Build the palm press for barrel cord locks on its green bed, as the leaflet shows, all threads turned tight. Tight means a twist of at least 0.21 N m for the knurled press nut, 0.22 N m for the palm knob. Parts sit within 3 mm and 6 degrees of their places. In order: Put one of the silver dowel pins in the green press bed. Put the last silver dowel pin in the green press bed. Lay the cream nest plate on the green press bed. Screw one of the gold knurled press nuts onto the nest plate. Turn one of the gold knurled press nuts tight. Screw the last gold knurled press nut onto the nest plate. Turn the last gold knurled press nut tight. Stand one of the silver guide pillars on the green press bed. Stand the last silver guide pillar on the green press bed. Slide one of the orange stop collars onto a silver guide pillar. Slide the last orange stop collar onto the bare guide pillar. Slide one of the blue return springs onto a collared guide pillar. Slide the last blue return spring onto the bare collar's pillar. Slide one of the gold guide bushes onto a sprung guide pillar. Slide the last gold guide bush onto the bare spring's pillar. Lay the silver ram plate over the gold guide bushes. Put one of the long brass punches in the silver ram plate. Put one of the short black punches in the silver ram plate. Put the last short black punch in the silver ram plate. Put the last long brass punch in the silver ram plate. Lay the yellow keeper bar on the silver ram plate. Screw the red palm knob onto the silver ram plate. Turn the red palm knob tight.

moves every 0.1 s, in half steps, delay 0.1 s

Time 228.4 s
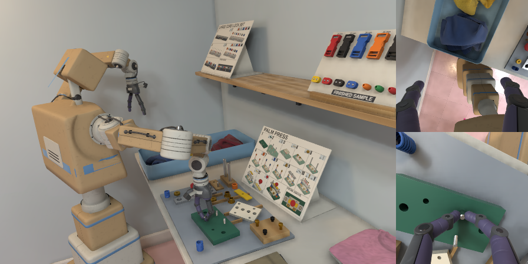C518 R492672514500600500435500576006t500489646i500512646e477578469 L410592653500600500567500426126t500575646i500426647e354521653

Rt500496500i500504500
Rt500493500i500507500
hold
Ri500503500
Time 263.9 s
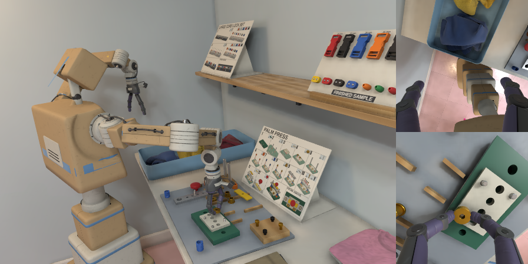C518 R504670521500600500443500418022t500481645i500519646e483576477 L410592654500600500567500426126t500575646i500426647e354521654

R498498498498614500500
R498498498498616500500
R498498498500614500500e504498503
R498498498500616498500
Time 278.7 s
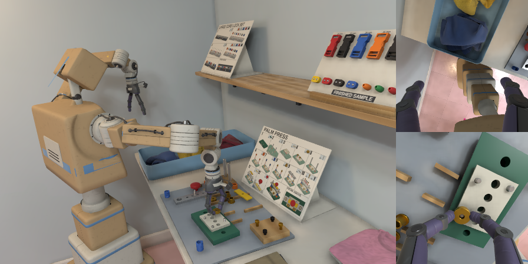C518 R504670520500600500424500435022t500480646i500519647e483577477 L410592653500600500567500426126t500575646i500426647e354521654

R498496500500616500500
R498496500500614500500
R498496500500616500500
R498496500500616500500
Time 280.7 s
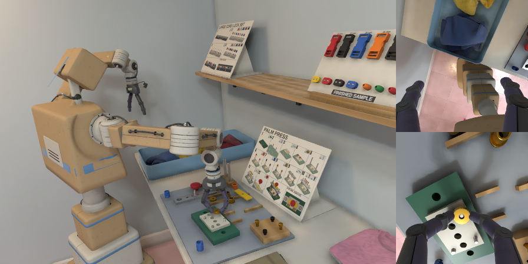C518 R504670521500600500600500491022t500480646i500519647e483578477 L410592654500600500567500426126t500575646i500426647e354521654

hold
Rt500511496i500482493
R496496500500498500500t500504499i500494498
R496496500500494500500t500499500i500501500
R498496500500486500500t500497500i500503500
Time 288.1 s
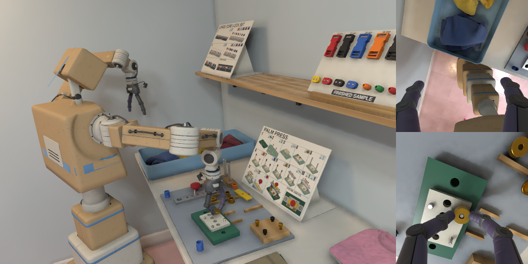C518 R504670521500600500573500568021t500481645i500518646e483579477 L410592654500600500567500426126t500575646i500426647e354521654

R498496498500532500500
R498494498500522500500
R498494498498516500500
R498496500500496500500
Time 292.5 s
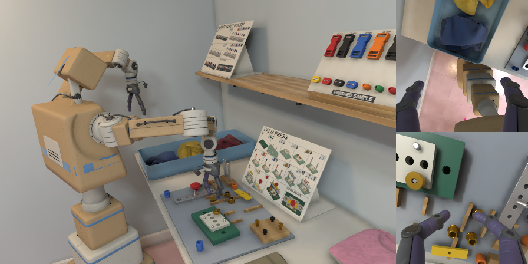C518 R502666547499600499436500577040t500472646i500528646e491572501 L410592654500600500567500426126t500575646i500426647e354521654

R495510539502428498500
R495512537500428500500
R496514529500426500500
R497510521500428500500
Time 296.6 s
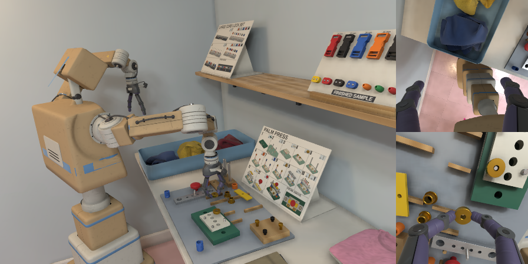C518 R504665545500600500417500444022t500482646i500521646e490569499 L410592653500600500567500426126t500575646i500426647e354521654

R514484400498470500500
R516492399498470500500
R515496397498470500500
R514500405500470500500
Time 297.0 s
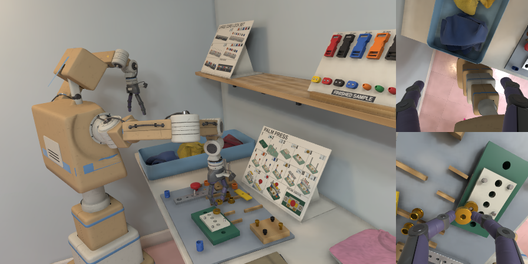C518 R508662521500600500433500426022t500482646i500521646e484570481 L410592654500600500567500426126t500575646i500426647e354521654

R511504424500470500500
R505510447498470498500
R502514471498470498500
R499512490498476498500
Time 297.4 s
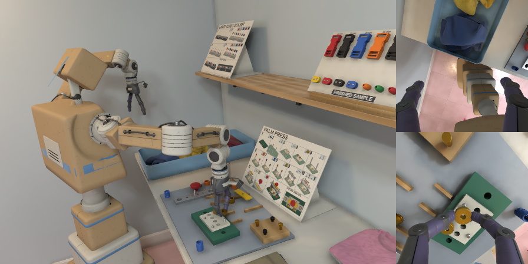C518 R510663507500600501448500415022t500482646i500521646e478575470 L410592653500600500567500426126t500575646i500426647e354521654

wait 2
R496496500500500500500
hold
R498498500
R498500500
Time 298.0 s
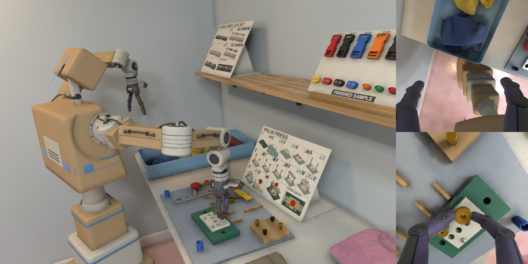C518 R510665506500600500457500410022t500482646i500521646e478575469 L410592653500600500567500426126t500575646i500426647e354521654

R498502500
R498502502
R498502502
R498502500
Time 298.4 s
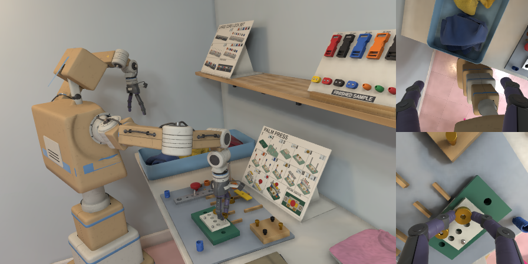C518 R510666506500600500457500410022t500482646i500521646e478575470 L410592653500600500567500426126t500575646i500426647e354521654

R498502500
R496502500
R496504500
R496504500
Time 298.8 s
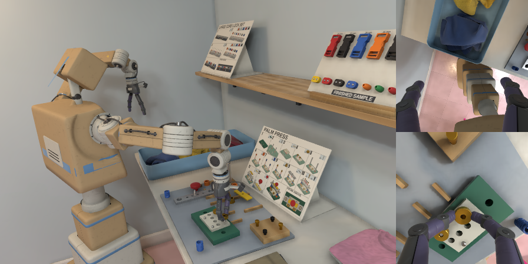C518 R510668506500600500457500410022t500482646i500521646e478575470 L410592653500600500567500426126t500575646i500426647e354521654

R498504500e504508503
hold
R498500498
hold
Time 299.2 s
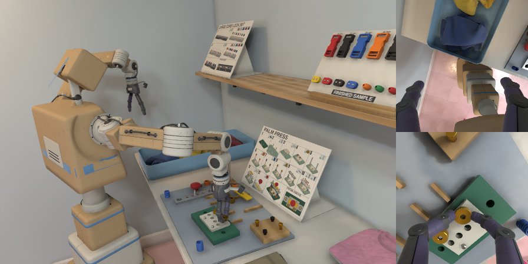C518 R510669506500600500457500410022t500482646i500521646e478577470 L410592654500600500567500426126t500575646i500426647e354522654

hold
hold
R498496500500542500500
R498496498500586500500
R498496498500606500500
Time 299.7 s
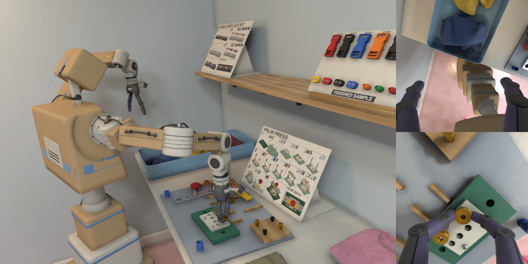C518 R510669506500600500448500415022t500482646i500521646e478577470 L410592654500600500567500426126t500575646i500426647e354522654

R498496498500606498500
R498496498500606498500
R498496498500608500500
R498496496500608500500
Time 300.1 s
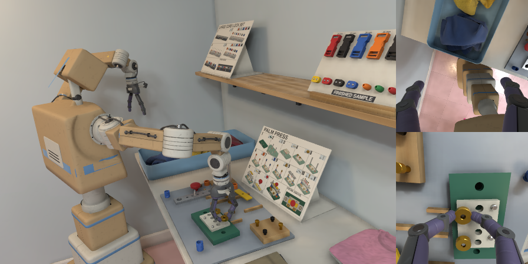C518 R511669506500600500404500474022t500482646i500521646e478577470 L410592653500600500567500426126t500575646i500426647e354522654

R496496497500608500500
R496496499500606500500e502496504
R496496499500604500500
R496496499500608500500
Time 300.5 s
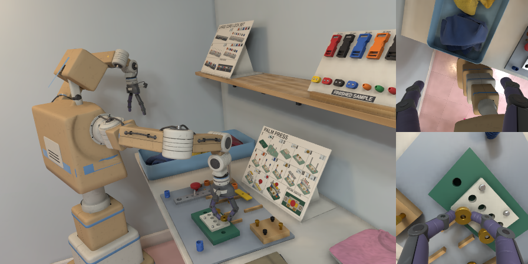C518 R511670506500600500412500548022t500482646i500521646e478578470 L410592653500600500567500426126t500575646i500426647e354522654

R496496499500606500500
R496496499500608500500
R494496499500606500500
R494496501500606500500
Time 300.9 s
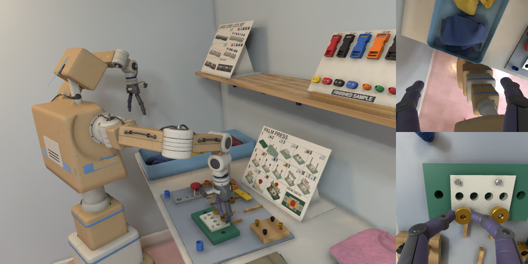C518 R510670506500600500471500596022t500482646i500521646e478578470 L410592653500600500567500426126t500575646i500426647e354521654

R496496500500606500500
R496496500500608500500
R496496500500606500500
R496498500500606500500e504496503
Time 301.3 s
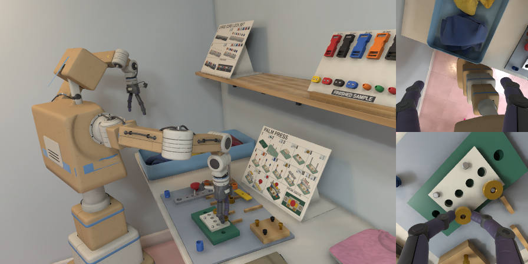C518 R510670506500600500546500589022t500482646i500521646e478578469 L410592653500600500567500426126t500575646i500426647e354521654

R496496500500608500500
R496496502500606500500
R496498502500608500500
R498496500500606500500
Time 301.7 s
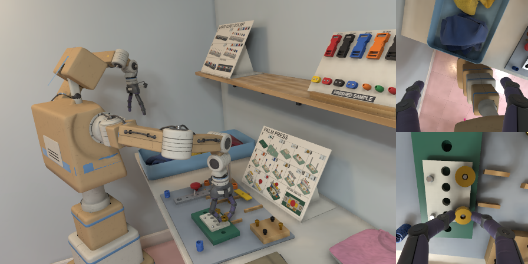C518 R510670506500600500591500541022t500482646i500521646e478578470 L410592653500600500567500426126t500575646i500426647e354521655

R498496500500598500500
R498498500500564500500
R498496500500526500500
hold
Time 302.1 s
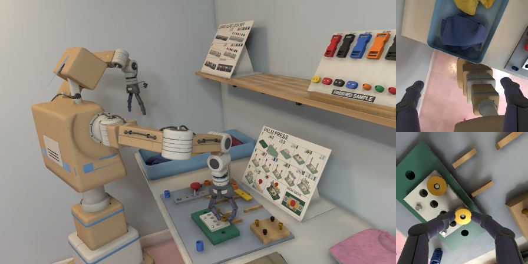C518 R510670506500600500595501469022t500482646i500521646e478578470 L410592654500600500567500426126t500575646i500426647e354521655

hold
Rt500511496i500483494
R496498500500498498500t500504499i500494498
R496498500500496498500t500499500i500501500
R498496500500486500500t500497500i500503500
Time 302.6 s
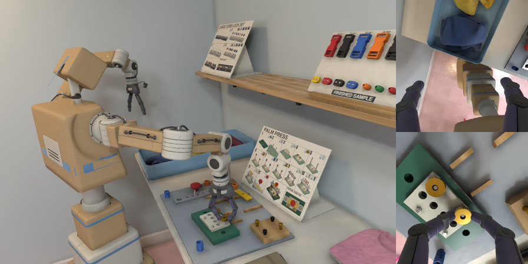C518 R510670506500600500594500467023t500482646i500521646e478578469 L410592653500600500567500426126t500575646i500426647e354521655

R498496500500448500500t500495500i500504500
R498498500500410500500t500492500i500506500
R498496498500392500500i500503500
R498496500500388500500t500496500
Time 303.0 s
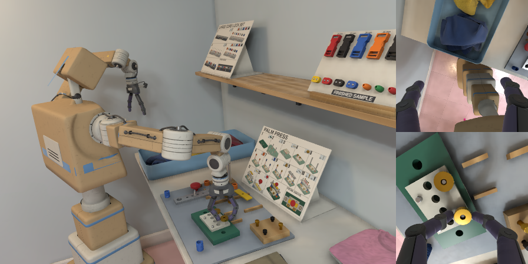C518 R510670506500600500600500502032t500477646i500525646e478578469 L410592653500600500567500426126t500575646i500426647e355521655

R496496500500386500500
R498496500500384500500
R498496500500384500500
R498496500500382500500
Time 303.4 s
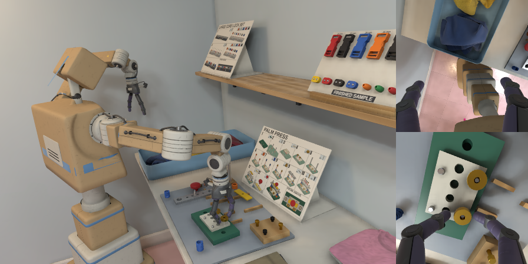C518 R510670506500600500568500573038t500473646i500527646e478579470 L410592653500600500567500426126t500575646i500426647e354521655

R496496500500386500500
R498496500500386498500
R498496500500384498500
R498496500500386500500e505492505 Le506502499
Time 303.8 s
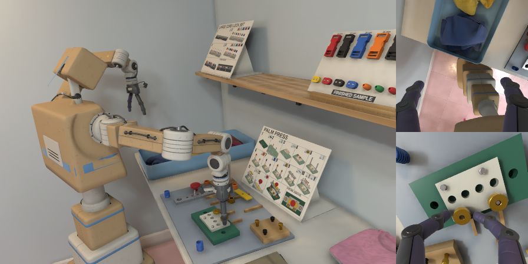C518 R510670506500600500490500600038t500473646i500527646e478579470 L410592653500600500567500426126t500575646i500426647e354521655

R496496500500384500500
R498494500500384500500
R496496499498386500500
R498496500500386498500
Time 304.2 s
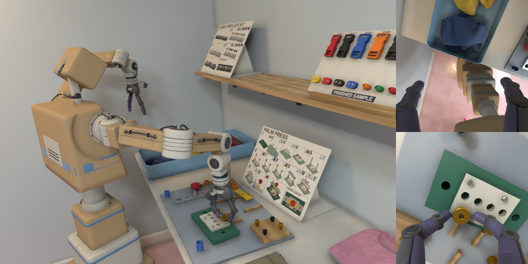C518 R510669506500600500420500560038t500473646i500527646e478578470 L410592654500600500567500426126t500575646i500426647e355521655

R498496500500384498500
R498496500500384500500
R498496500500384500500
R498496500500384500500
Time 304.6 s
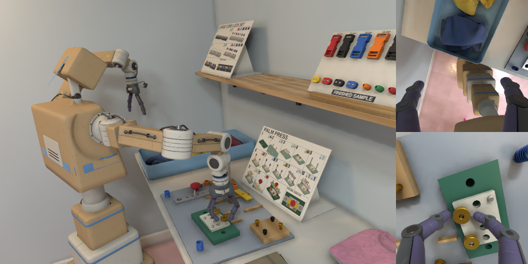C518 R510669506500600500402500482038t500473646i500527646e478578470 L410592653500600500567500426126t500575646i500426647e355521655

R498496500500384500500
R498496500500384500500
R496496500500386500500
R496496499500384500500
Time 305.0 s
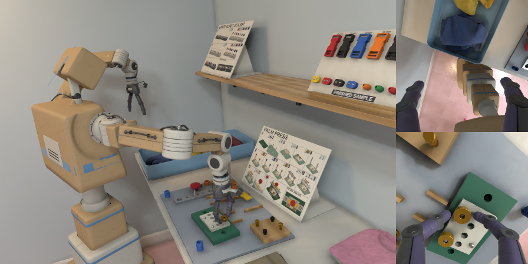C518 R510669506500600500446500416038t500473646i500527646e478578470 L410592653500600500567500426126t500575646i500426647e355521655

R498496500500384500500e502494502
R498496500502384500500
R498494500502386500500
R498496498500390500500
